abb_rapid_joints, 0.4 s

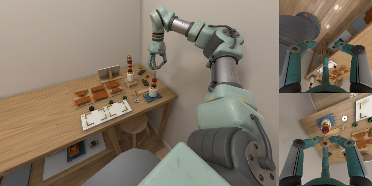R joints 122 63 -110 80 -124 127 121, 481 -490 253, -1 -3 -100, 87 50 -2, 26, tips 0 -22 146, 17 10 146, -18 10 146. L joints 112 63 -67 135 -107 144 85, 278 281 302, 0 0 -100, 50 87 0, 55, tips 0 36 146, 31 -18 146, -31 -17 146. Torso joints 365. Base. Head -39 42. Camera 90 -53 557, 58 -47 -67, -63 -78 0
T_ROB_R: MoveAbsJ [122.0,62.7,-110.2,80.1,-124.2,126.9,120.6], vmax, fine, tool0;
T_ROB_R: g_MoveTo 25.5;
T_ROB_R: Set_thumb [0.0,-21.7,145.7];
T_ROB_R: Set_index [17.5,9.8,145.8];
T_ROB_R: Set_middle [-17.9,10.1,145.9];
T_ROB_L: MoveAbsJ [112.5,62.6,-67.4,134.6,-107.5,143.8,84.9], vmax, fine, tool0;
T_ROB_L: g_MoveTo 55.2;
T_ROB_L: Set_thumb [0.0,35.7,146.2];
T_ROB_L: Set_index [30.7,-18.0,146.3];
T_ROB_L: Set_middle [-31.0,-17.2,146.0];
Set_torso [365.0];
Set_base [0.0,0.0,0.0];
Set_head [-38.7,41.8];

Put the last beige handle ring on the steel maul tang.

T_ROB_R: MoveAbsJ [119.6,64.2,-109.1,82.5,-123.9,124.5,123.3], vmax, fine, tool0;
T_ROB_R: g_MoveTo 10.6;
T_ROB_R: Set_thumb [0.0,-8.9,139.8];
T_ROB_R: Set_index [1.6,1.6,137.7];
T_ROB_R: Set_middle [-2.6,0.3,137.9];
T_ROB_L: g_MoveTo 55.0;
T_ROB_L: Set_thumb [0.0,35.8,146.2];
T_ROB_L: Set_index [30.8,-18.1,146.2];
T_ROB_L: Set_middle [-31.1,-17.3,146.0];
